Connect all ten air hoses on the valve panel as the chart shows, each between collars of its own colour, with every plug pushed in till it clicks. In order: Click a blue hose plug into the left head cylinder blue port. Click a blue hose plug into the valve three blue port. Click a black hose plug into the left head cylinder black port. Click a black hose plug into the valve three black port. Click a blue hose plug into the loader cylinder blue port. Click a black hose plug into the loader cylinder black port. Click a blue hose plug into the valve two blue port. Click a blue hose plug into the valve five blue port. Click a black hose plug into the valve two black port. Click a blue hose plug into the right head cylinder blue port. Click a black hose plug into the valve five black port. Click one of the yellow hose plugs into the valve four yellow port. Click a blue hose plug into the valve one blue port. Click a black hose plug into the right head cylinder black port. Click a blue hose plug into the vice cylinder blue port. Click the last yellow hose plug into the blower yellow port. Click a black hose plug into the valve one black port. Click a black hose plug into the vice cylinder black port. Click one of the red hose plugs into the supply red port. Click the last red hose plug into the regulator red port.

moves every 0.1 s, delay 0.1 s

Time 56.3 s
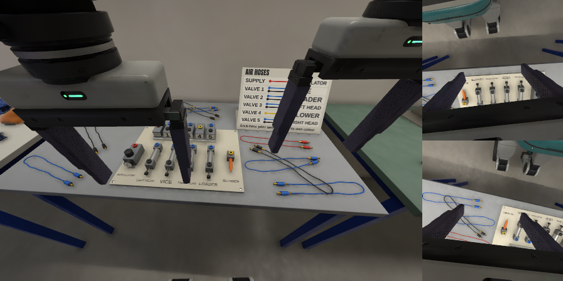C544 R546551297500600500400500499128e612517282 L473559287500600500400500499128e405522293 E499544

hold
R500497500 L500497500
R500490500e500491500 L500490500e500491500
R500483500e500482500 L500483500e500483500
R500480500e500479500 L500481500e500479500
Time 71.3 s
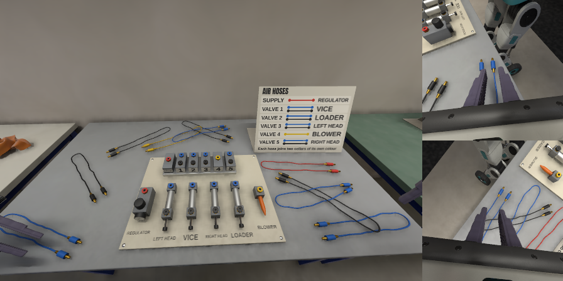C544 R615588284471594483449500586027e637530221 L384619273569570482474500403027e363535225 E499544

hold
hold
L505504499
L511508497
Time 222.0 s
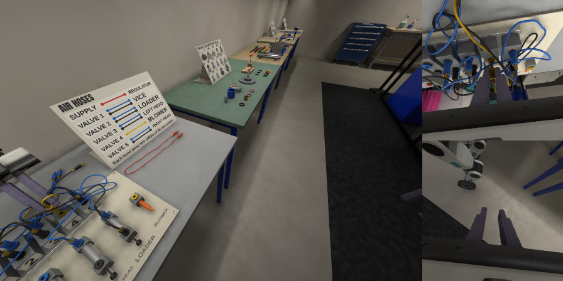C544 R614587284466594500499500600027e637546213 L390609292562571466548500588012e368528251 E499544

L500506500501499501500
L500506500
L500506500500500500500
L500508500
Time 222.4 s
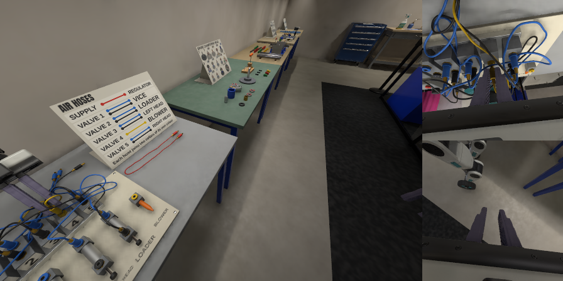C544 R614587285466594500499500600027e637546213 L390611292562571467548500588012e367529251 E499544

L500508500
L500509500
L500510500
L500512500
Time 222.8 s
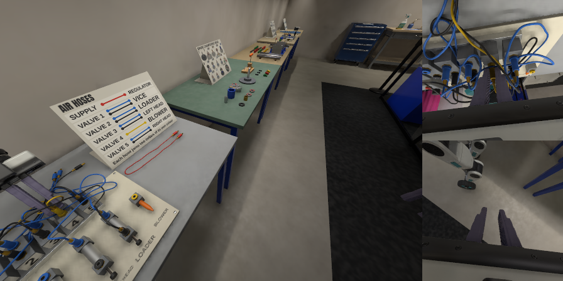C544 R614587285466594500499500600027e637546213 L390612292562570465548500588013e368530253 E499544

L499501501500500500500
L499500501501499501500
hold
hold
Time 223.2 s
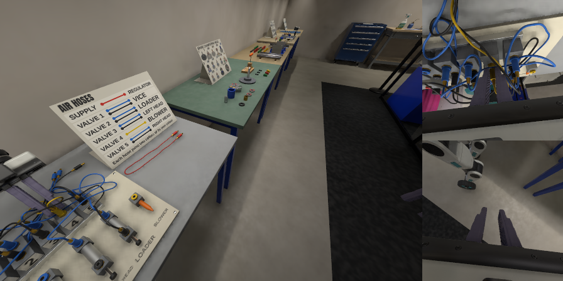C544 R614587284466594500499500600027e637546213 L390612292562570465548500588012e368530252 E499544

hold
hold
L499500502501500501500
L499497502
L499493501
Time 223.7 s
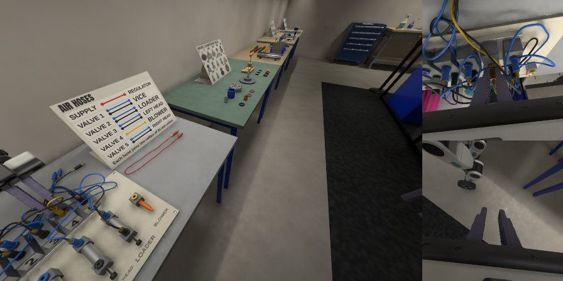C544 R614587285466594500499500600027e637546213 L390612292562571466548501588012e368529251 E499544

L500486501
L501482500501500501500
L503484498503500505500
L506488495504500508500
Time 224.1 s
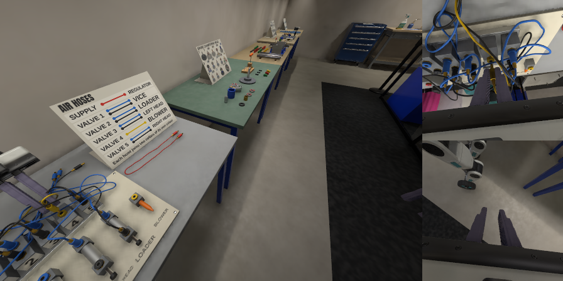C544 R614587284466594500499500600027e637546213 L391606292559574468548500588012e366529245 E499544

L508490494505500510500
L509491495505500511500
L508493497505501509500
L505494498504501507500
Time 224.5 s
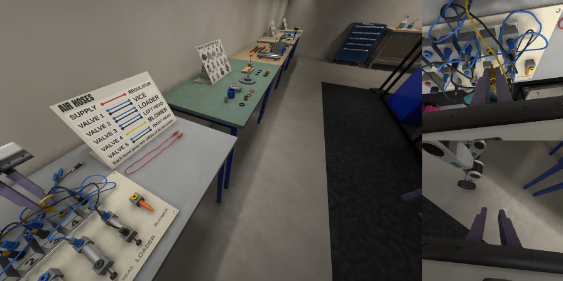C544 R614587285466594500499500600027e637546213 L394602290546585475548500588012e363540232 E499544

Le500521496
L501499499e500503499
Le500498500
Le500499500
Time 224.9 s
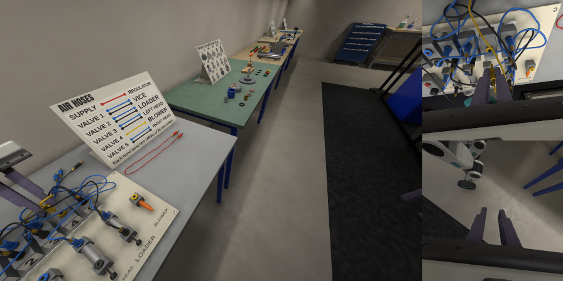C544 R614587284466594500499500600027e637546213 L395601290544587476548500588012e363546231 E499544

Le500500499
hold
L499501500
L494502500497502496500e501463510
L486503501494504491500e505441525
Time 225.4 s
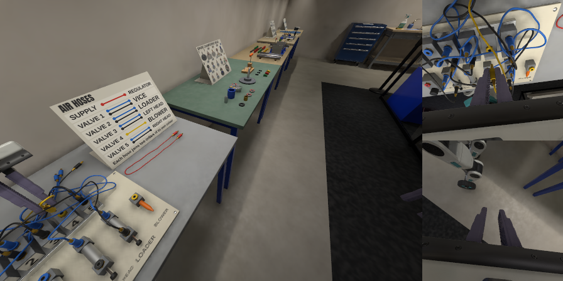C544 R614587284466594500499500600027e637546213 L395602290545586475549500587012e363539232 E499544

L481503504494505490500e511451539
L481505506494506489500e514473545
L484509505495505491500e512493540
L489514503497504494500e508506530
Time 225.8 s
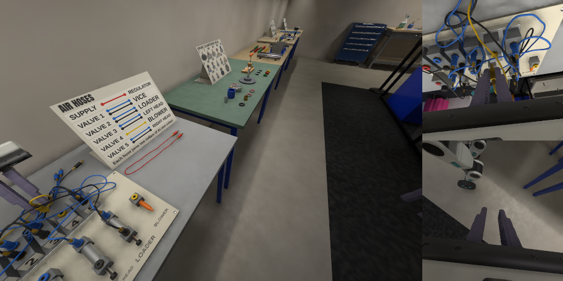C544 R614587284466594500499500600027e637546213 L386604291556574462556500583012e368525251 E499544

L494517500498502497500
L498518499
L502512497
L507505494
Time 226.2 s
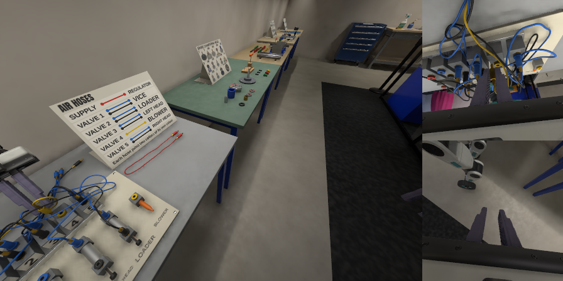C544 R614587284466594500499500600027e637546213 L385610291557571459558500582012e370528256 E499544

L510501492501500500500
L511500492
L512500494
L512500498
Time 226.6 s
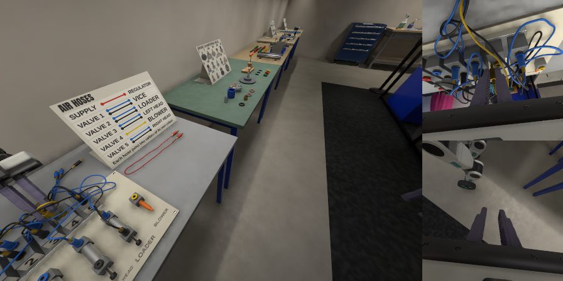C544 R614587285466594500499500600027e637546213 L389611288557572460558500582012e368528250 E499544

L511500502
L510499506
L506496506
L502492503
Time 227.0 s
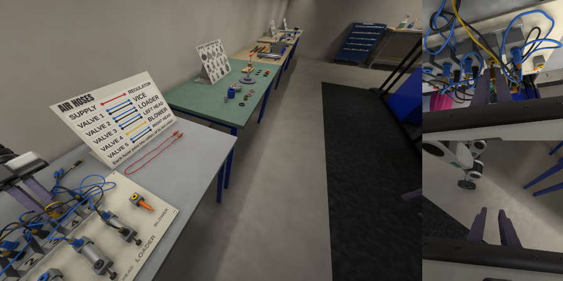C544 R614587284466594500499500600027e637546213 L394610290557571459558500582012e368527252 E499544

L496493503
L491498505
L491501505
L494502503
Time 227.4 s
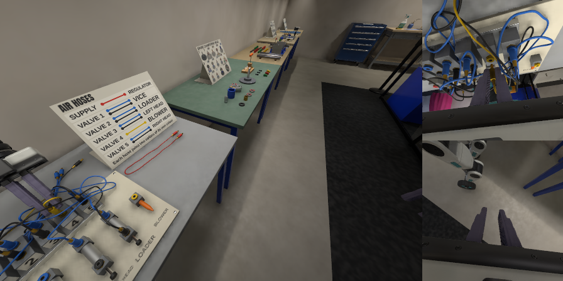C544 R614587285466594500499500600027e637546213 L391608292557571460558500582012e369527254 E499544

L497502502
L499502501
L500504500
L500505500
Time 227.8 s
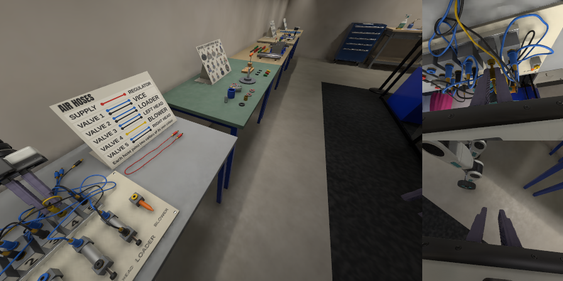C544 R614587284466594500499500600027e637546213 L390609292557571460558500582012e369527255 E499544

L500504500
hold
hold
hold
L499503500
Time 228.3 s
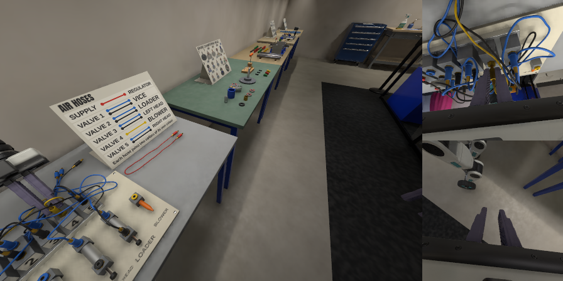C544 R614587285466594500499500600027e637546213 L390610292557571460558500582012e369528255 E499544

L499504500
L499506500
L499508500
L499508500
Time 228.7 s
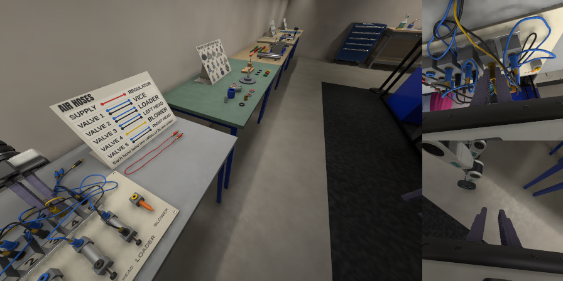C544 R614587285466594500499500600027e637546213 L390612292558571459558499582012e369528256 E499544

L499510500
L499511500
L500511500
L500512500
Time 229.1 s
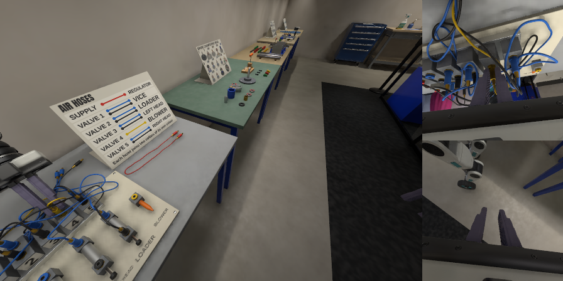C544 R614587285466594500499500600027e637546213 L390613292558570459558500581012e370529258 E499544

L499501501500500500500
L499500500500500501500
L500500500501500502500
hold
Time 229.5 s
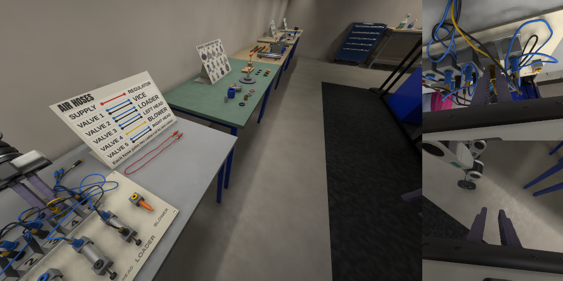C544 R614587284466594500499500600027e637546213 L390613292558571459558500581012e370529257 E499544

hold
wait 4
E505500
E526501
E557502
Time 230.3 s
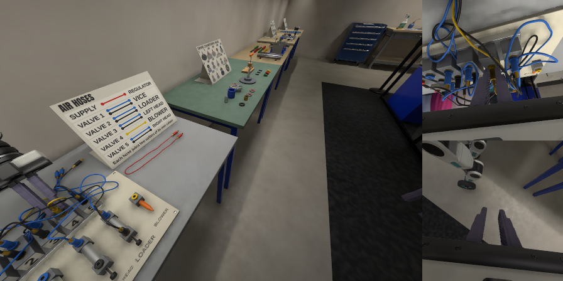C544 R615587283466594500500500600027e637546211 L391613294557571458559500581012e370529258 E500544

E590503
E614503
E623503
E615503
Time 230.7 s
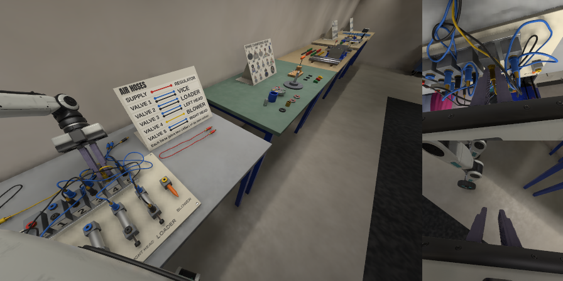C544 R625586235469594513539500592027e618546161 L423613331537571440586500552012e390529307 E522544

E590502
E555502
hold
hold
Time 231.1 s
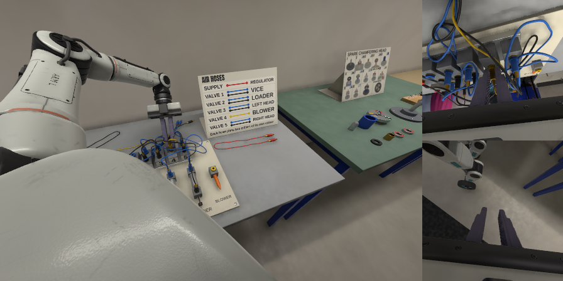C545 R617586189476594524570500571027e582546122 L465613353511571430599500516012e425528343 E544545

hold
hold
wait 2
L500501501500500500515
L500501500501500500500
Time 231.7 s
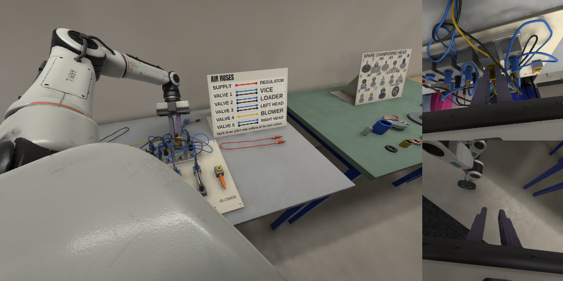C545 R617586187476594524571500571027e581546122 L466613354511571430599500515012e426528344 E545545

hold
hold
L500499501
L500495503
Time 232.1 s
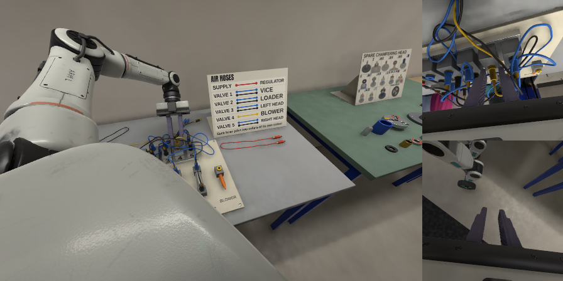C545 R617586187476594524571500571027e581546121 L466613354511571431599500515027e426528343 E545545

L499491506
L498483512501500500500
L498476517503500500500
L498470522509501499500
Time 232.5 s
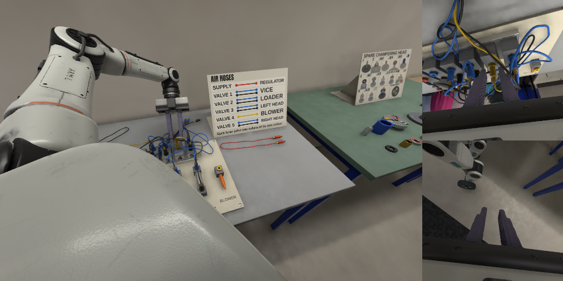C545 R617586187476594524571500571027e581546121 L465607358511572432599499515027e426526343 E545545

L498468527516502498500
L498471533523504497500
L499478540529505497500
L499491546531505498500e480494487
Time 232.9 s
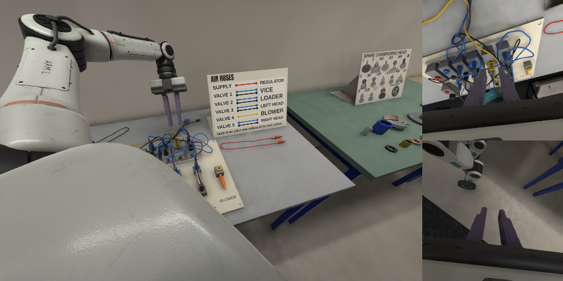C545 R617586187476594524571500571027e581546122 L465594371512589455599492510027e417521337 E545545

L499503549532506499500
L499514550532506500500
L499522547532506501500
L499527537528505502500
